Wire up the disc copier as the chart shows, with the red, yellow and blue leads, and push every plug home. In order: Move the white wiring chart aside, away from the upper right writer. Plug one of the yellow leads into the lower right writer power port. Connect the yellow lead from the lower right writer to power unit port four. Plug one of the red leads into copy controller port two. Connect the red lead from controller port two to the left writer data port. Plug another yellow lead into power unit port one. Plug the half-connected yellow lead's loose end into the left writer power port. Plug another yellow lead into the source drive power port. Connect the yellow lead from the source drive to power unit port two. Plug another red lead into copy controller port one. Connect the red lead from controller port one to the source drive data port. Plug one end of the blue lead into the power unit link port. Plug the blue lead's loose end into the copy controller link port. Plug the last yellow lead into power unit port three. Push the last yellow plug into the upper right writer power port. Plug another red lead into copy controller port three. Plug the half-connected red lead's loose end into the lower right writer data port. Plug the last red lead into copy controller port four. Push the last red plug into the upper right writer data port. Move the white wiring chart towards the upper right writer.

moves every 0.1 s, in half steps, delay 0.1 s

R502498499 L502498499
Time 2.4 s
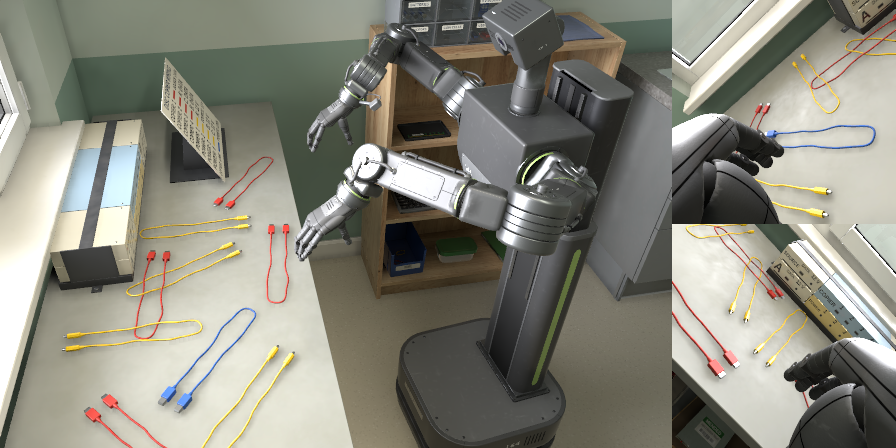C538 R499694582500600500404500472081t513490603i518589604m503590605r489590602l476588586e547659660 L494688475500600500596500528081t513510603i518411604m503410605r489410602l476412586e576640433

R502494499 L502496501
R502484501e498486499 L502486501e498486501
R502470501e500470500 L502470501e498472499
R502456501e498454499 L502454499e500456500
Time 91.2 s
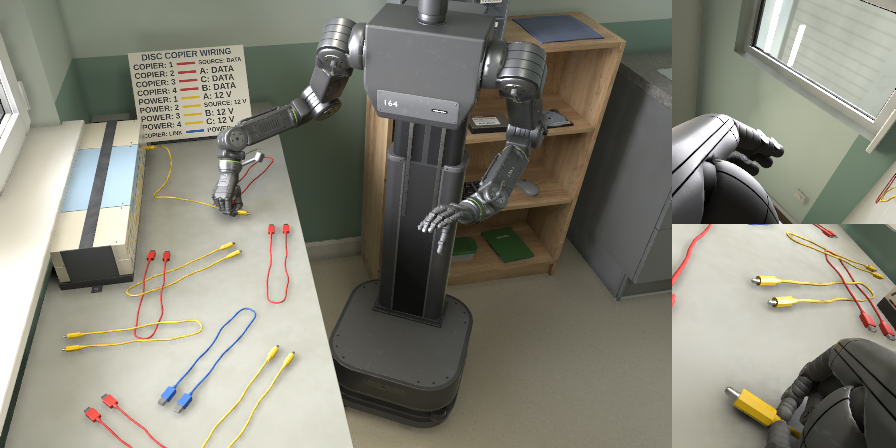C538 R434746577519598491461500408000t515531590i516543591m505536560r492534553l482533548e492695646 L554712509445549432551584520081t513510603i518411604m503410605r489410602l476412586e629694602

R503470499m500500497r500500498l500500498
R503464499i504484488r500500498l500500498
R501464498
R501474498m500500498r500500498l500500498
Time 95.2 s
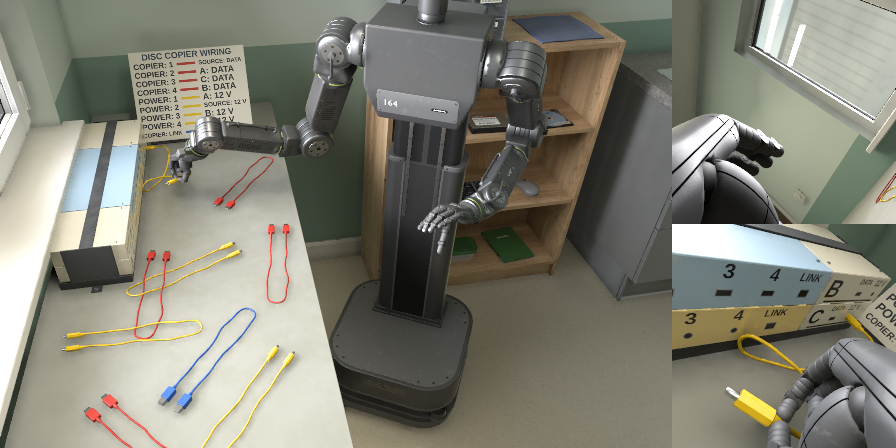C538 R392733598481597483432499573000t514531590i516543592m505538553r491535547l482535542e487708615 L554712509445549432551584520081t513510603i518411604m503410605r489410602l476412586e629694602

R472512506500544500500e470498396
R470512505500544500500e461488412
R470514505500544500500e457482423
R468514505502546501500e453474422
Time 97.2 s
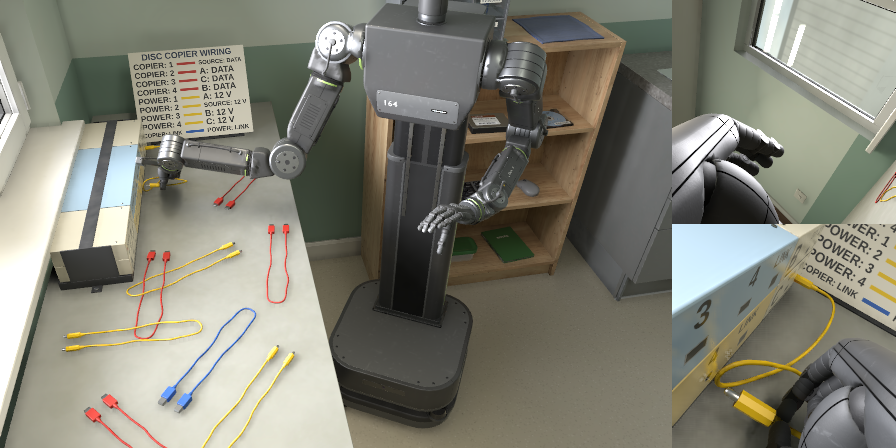C538 R380739600474597496483500599000t514531590i516543592m505538553r491535547l482535542e472701577 L554712508445549433551584520081t513510603i518411604m503410605r489410602l476412586e629694602

R490498503e489488485
R491500501e487486484
R489498500e488488487
R491498501e488488487
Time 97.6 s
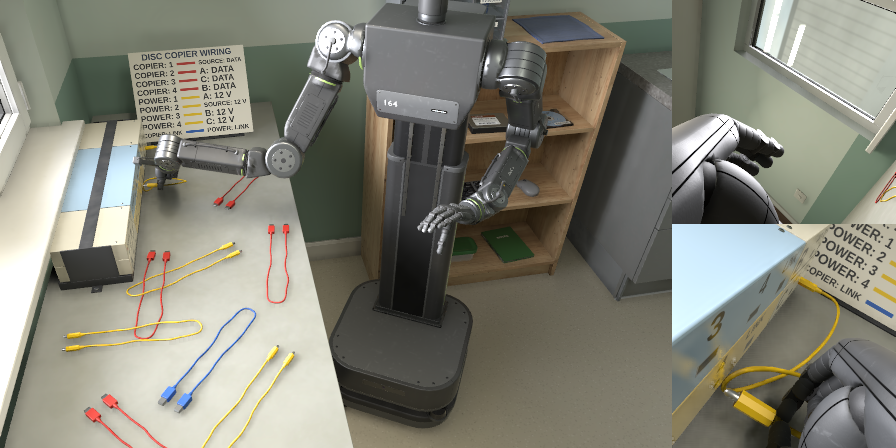C538 R378739601474597496483500599000t514531590i516543592m505538553r491535547l482535542e470699575 L554712508445549433551584520081t513510603i518411604m503410605r489410602l476412586e629694602

R492498499e489488485
R494498500e491488486
R494498498e490490487
R494496498e492490488
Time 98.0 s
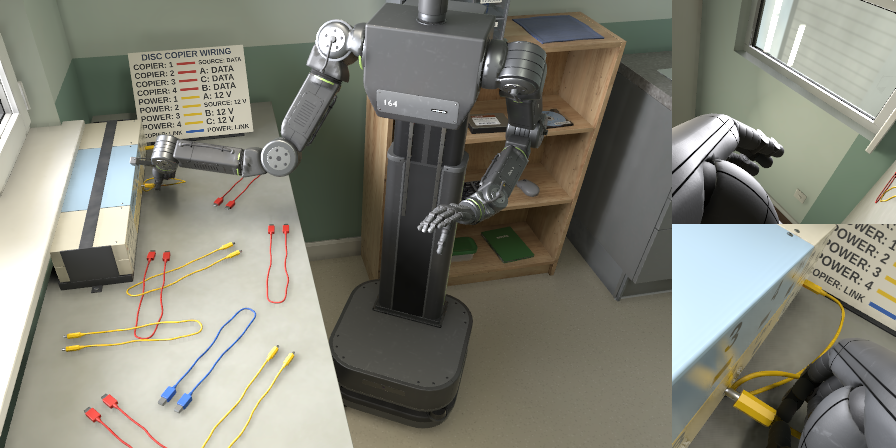C538 R376739601474597496483500599000t514531590i516543592m505538553r491535547l482535542e468697573 L554712508445549433551584520081t513510603i518411604m503410605r489410602l476412586e629694602

R496496499e493494491
hold
hold
hold
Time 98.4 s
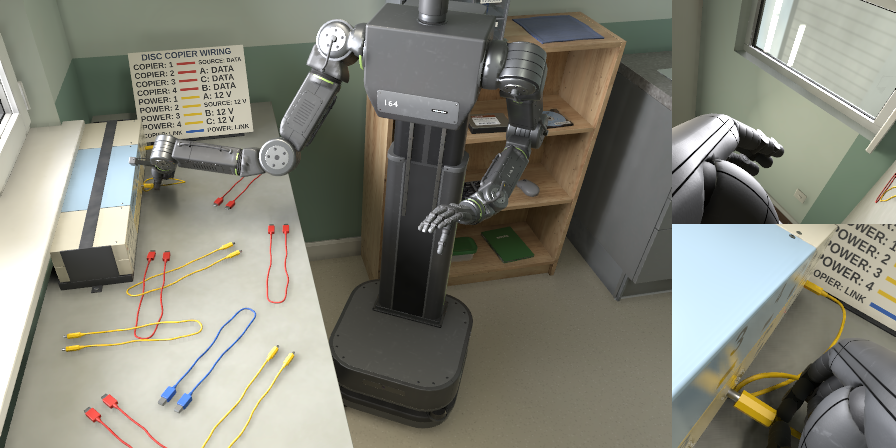C538 R376739600474597496484500599000t514531590i516543592m505538553r491535547l482535542e467696571 L554712509445549433551584520081t513510603i518411604m503410605r489410602l476412586e629694602

hold
R498494499
R497490497e496490488
R498486495e495486481
R496486494e495486479
R493490495
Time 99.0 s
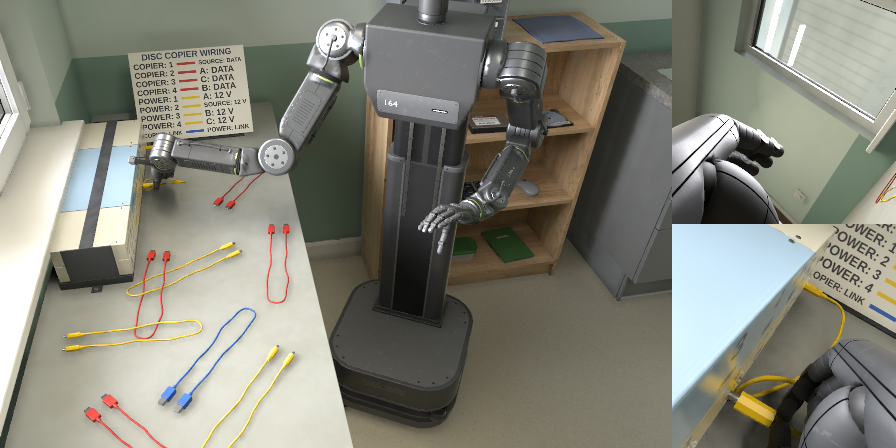C538 R376738600474597496483500599000t514531591i516543592m505538553r491535547l482535542e467695569 L554712509445549432551584520081t513510603i518411604m503410605r489410602l476412586e629694603

R491494496
R489496496
R488498497
R486498497
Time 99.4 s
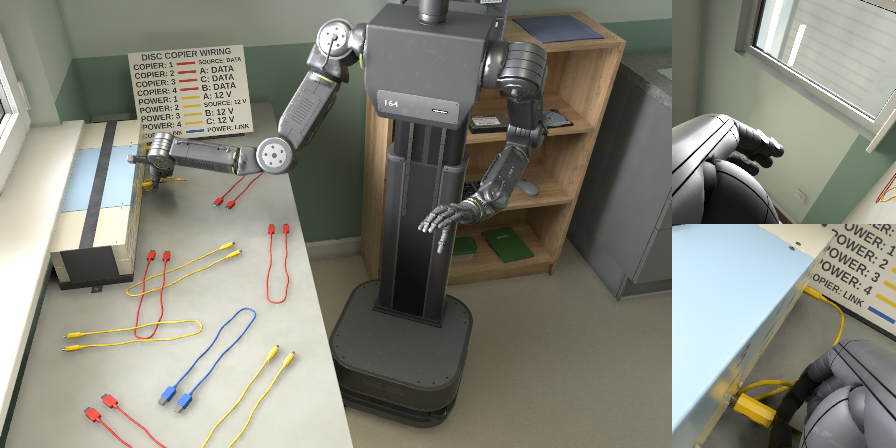C538 R375737600474597496484500599000t513531591i516543592m505538553r491535547l482535542e466694568 L555712509445549433550584520081t513510603i518411604m503410605r489410602l476412586e629694602

R484498496
R481498495
R479500494
hold
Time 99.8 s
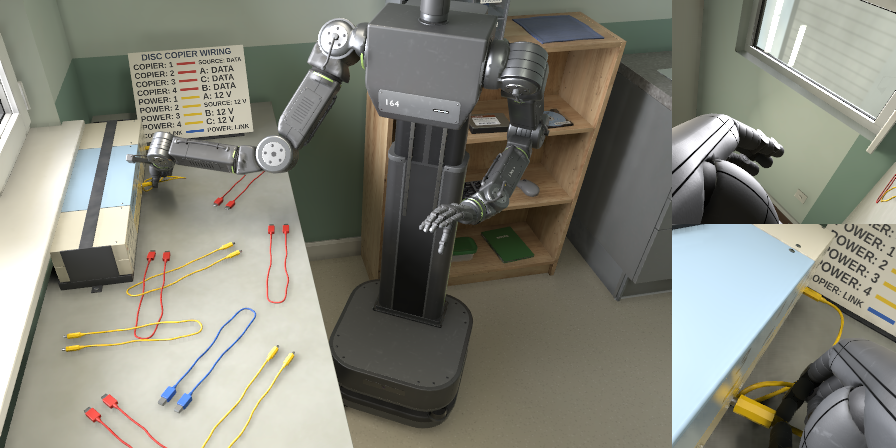C538 R375736600475597496484500599000t513531590i516544592m505538553r491535547l482535542e465693568 L555712509445549432550584520081t513510603i518411604m503410605r489410602l476412586e629694602

R496502499500500500500
hold
hold
hold
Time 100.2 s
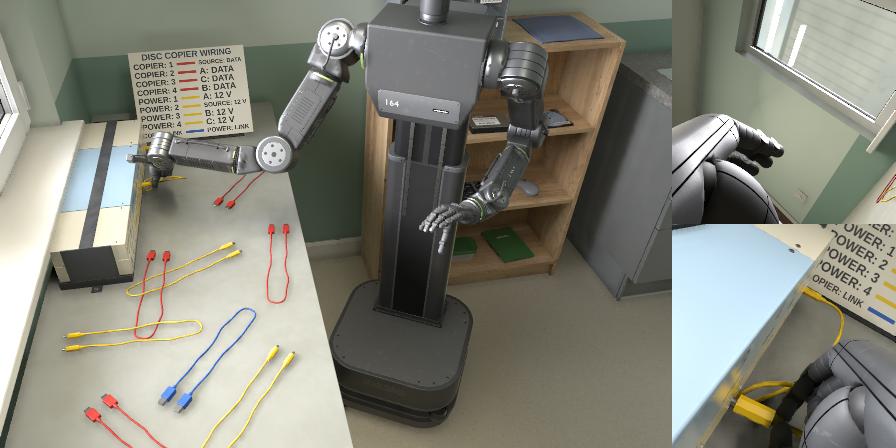C538 R375737600475597496484500599000t513531591i516544592m505538553r491535547l482535542e465693568 L555712509445549432550584520081t513510603i518411604m503410605r489410602l476412586e629694602

hold
hold
R495498496
R498498495
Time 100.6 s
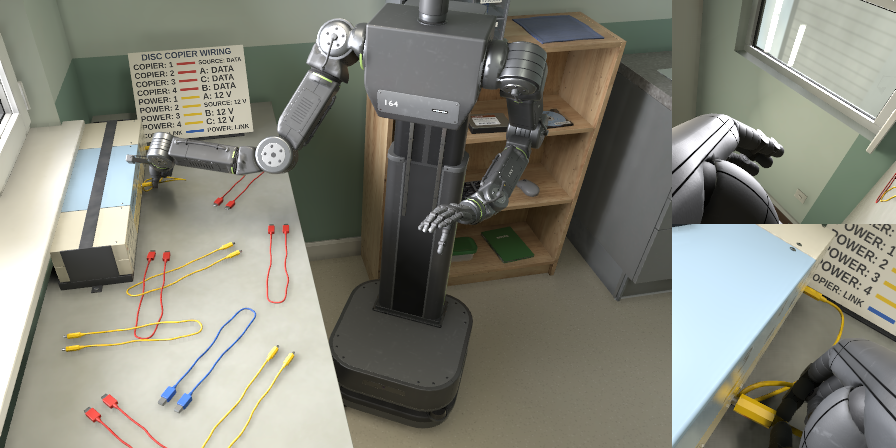C538 R375737600475597496484500599000t513531591i516544592m505538553r491535547l482535542e465693568 L555712509445549432550584520081t513510603i518411604m503410605r489410602l476412586e629694602

hold
R500498494
R502498494
hold
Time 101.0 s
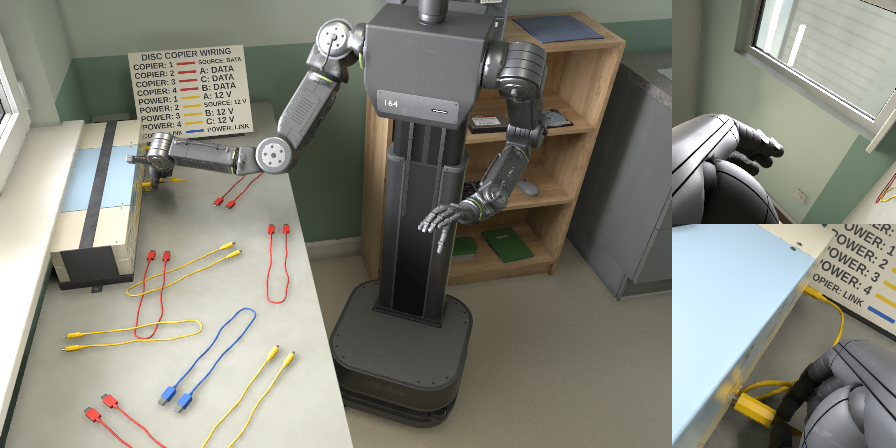C538 R375737599475597496484500599000t513531591i516544592m505538553r491535547l482535542e465693568 L554712509445549432551584520081t513510603i518411604m503410605r489410602l476412586e629694602

hold
R497498497
R493496495
R491494494
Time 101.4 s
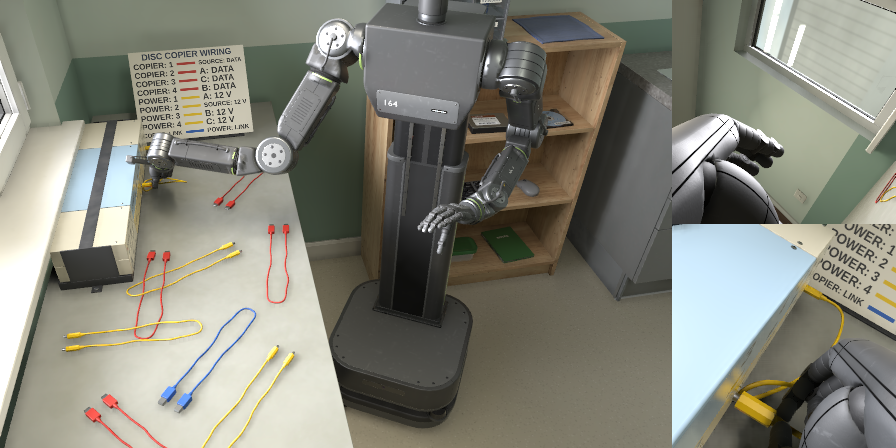C538 R375737599475597496484500599000t513531591i516544592m505538553r491535547l482535542e466693568 L554712509445549432551584520081t513510603i518411604m503410605r489410602l476412586e629694602

R491494496
R488498498i505482486r500501500
R487500499
R486502497
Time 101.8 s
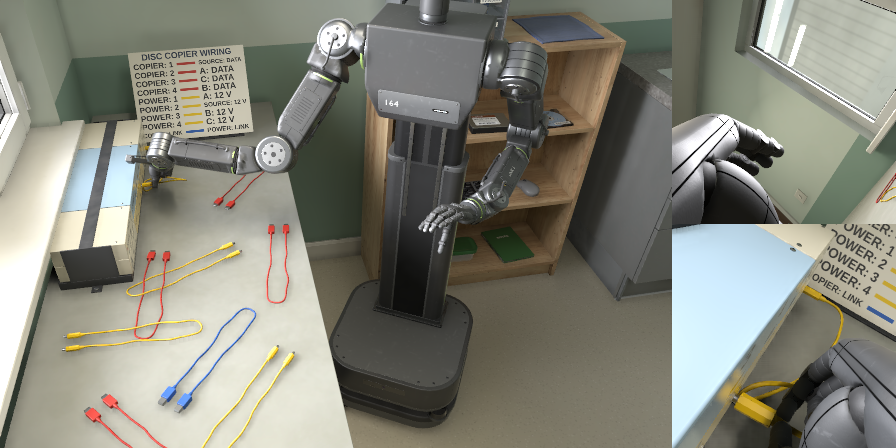C538 R375736599475597496484500599000t513531591i516544592m505538553r492536547l482535542e465693568 L555712509445549432550584520081t513510603i518411604m503410605r489410602l476412586e629694602

R485502494
R483500493
hold
R487498495
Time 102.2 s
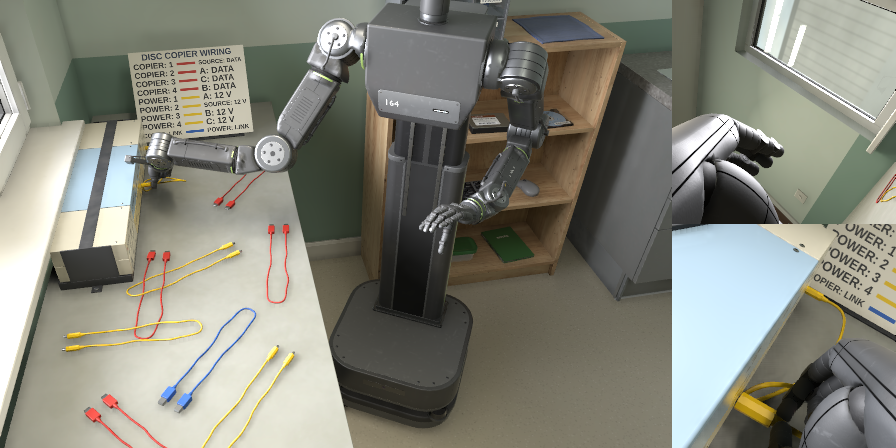C538 R374737599475597496484500599000t513531591i516544592m505538553r492536547l482535542e464693568 L555712509445549432550584520081t513510603i518411604m503410605r489410602l476412586e629694602

hold
hold
hold
R495496496i504482486
R499496497t503510493i503490491m500500502r500500501l500500501
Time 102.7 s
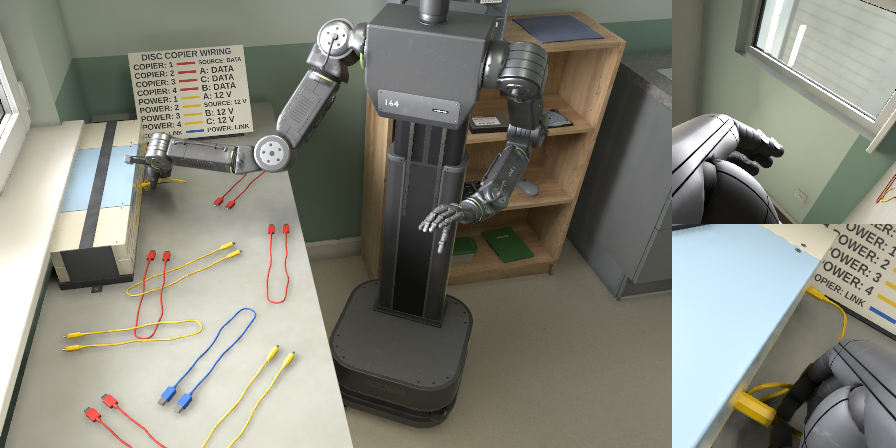C538 R374737599475597496484500599000t513532591i516544593m505538553r492536547l482535542e464693568 L555712509445549432550584520081t513510603i518411604m503410605r489410602l476412586e629694602

R501498498t502499498i500503497m500499506r500498505l501499504
Rt501491500i499512499m500500506r500499505l500499505
R501494498t500489501i498513500m500500504r500499504l500499504
R504492500t500490501i499512500m500500502
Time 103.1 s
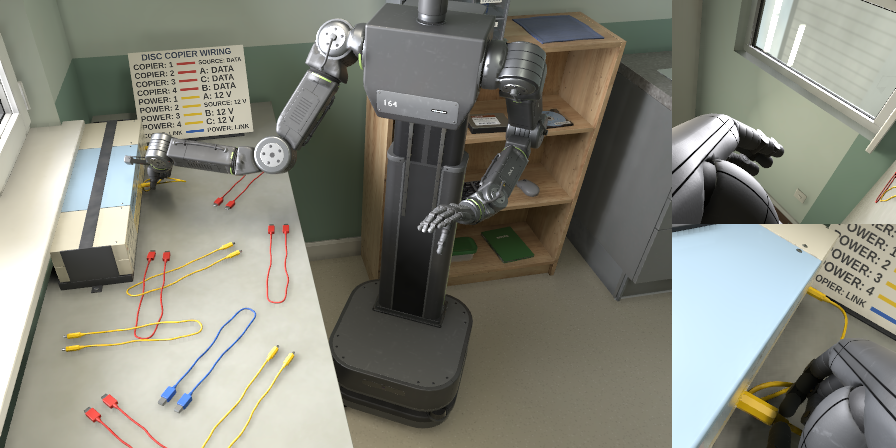C538 R374737599475597496484500599005t514527590i515551591m505537558r492535552l482534547e465693568 L554712508445549432551584520081t513510603i518411604m503410605r489410602l476412586e629694602

R510480502t500496500i499505500m500499504r500500502l500500501e505494483
R516468502i500500501l500500501e508488469
R522448504t500501500i500498500m500500502r500500502l500500501e510480457
R528432505i500498500e511474449
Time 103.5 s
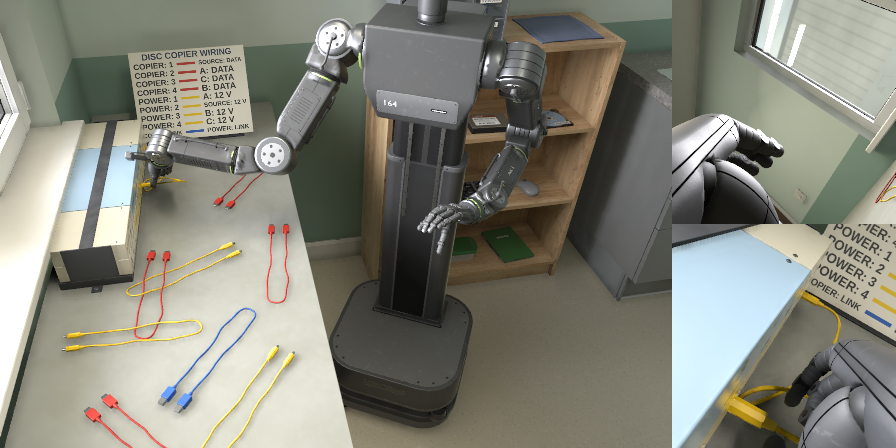C538 R375733599475597496484500599014t514521590i514558592m505536562r492535554l482534548e466692565 L554712508445549432551584520081t513510603i518411604m503410605r489410602l476412586e629694602

R540418507l501500501e516464437
R548416508r500499501e518460432
R548428510e517460440
R541446510l500499501e513462451
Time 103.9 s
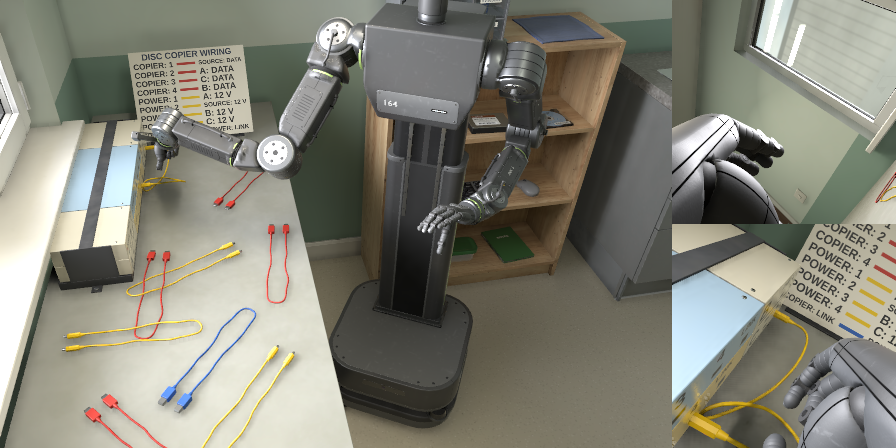C538 R382719600474597495484500599012t514522590i514557591m505536562r492534555l482534549e468686554 L554712508445549432551584520081t513510603i518411604m503410605r489410602l476412586e629694603

R526468506e507474471
hold
R504496501
hold
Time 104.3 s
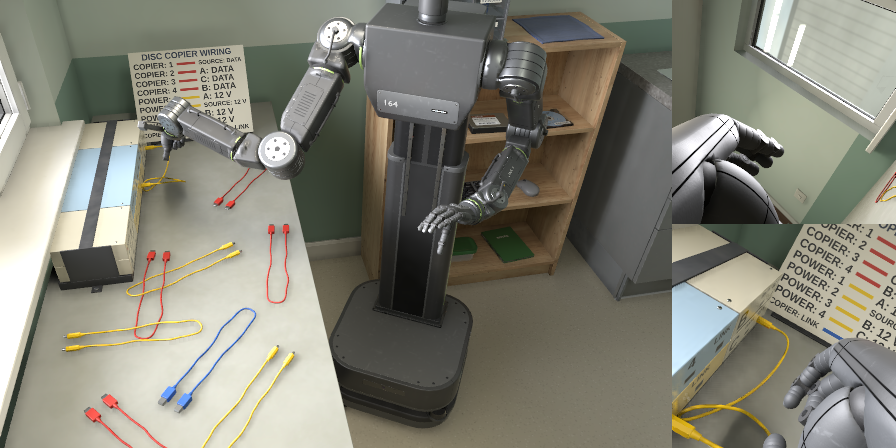C538 R386714601475597496484500599012t514522590i514557591m505536562r492533556l482533550e470681548 L554712508445549433551584520081t513510603i518411604m503410605r489410602l476412586e629694603

hold
R501496503
R498490506504498506500
R489480513513494511500e508520512
R478468519522488520500e516536525
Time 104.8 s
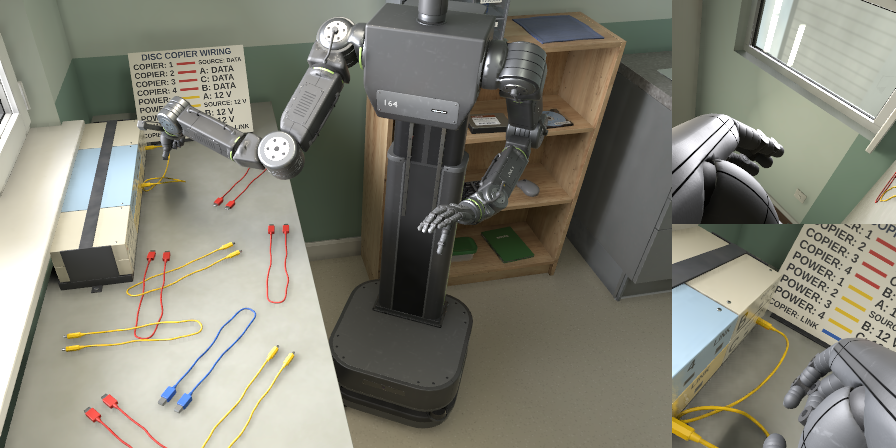C538 R386713601474596496484499599012t514522590i514557591m505536562r492533556l482533550e470681548 L554712508445549433551584520081t513510603i518411604m503410605r489410602l476412586e629694602

R469454520532482528500e523552541
R463440511540472535500e533564554
R459430495547462540500e540572567
R460426469552452544500e548578585
